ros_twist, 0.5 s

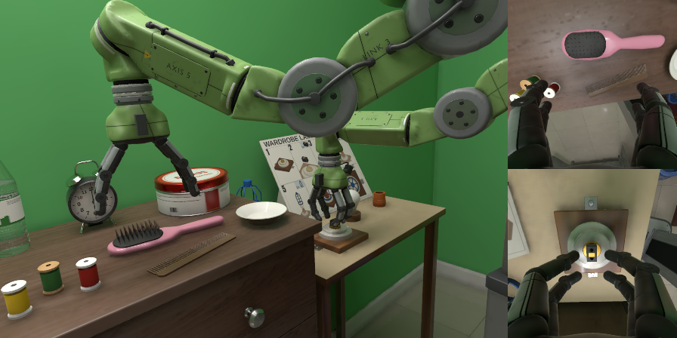R 447 -56 70, 0 0 -100, -98 -22 0, 36, tips 18 -26 146, 18 26 146, -18 25 146, -18 -25 146. L 308 433 267, 0 0 -100, 0 -100 0, 126, tips 18 74 147, 18 -74 147, -18 -74 147, -18 74 147. Base. Camera -263 511 419, 88 -43 -22, -45 -89 -7

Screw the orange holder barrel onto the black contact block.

right_twist: {linear: {x: 0.063, y: -0.149, z: 0.116}, angular: {x: 0.00, y: -0.01, z: 0.18}}
right_gripper: {position: 0.043}
right_thumb: {thumb_x: 0.000, thumb_y: 0.000, thumb_z: 0.000}
right_index: {index_x: 0.000, index_y: 0.000, index_z: 0.000}
right_middle: {middle_x: 0.000, middle_y: 0.000, middle_z: 0.000}
right_ring: {ring_x: 0.000, ring_y: 0.000, ring_z: 0.000}
left_twist: {linear: {x: -0.001, y: 0.000, z: 0.000}, angular: {x: 0.00, y: 0.00, z: 0.00}}
left_gripper: {position: 0.126}
left_thumb: {thumb_x: 0.000, thumb_y: 0.000, thumb_z: 0.000}
left_index: {index_x: 0.000, index_y: 0.000, index_z: 0.000}
left_middle: {middle_x: 0.000, middle_y: 0.000, middle_z: 0.000}
left_ring: {ring_x: 0.000, ring_y: 0.000, ring_z: 0.000}
cmd_vel: {linear: {x: 0.000, y: 0.000}, angular: {z: 0.000}}
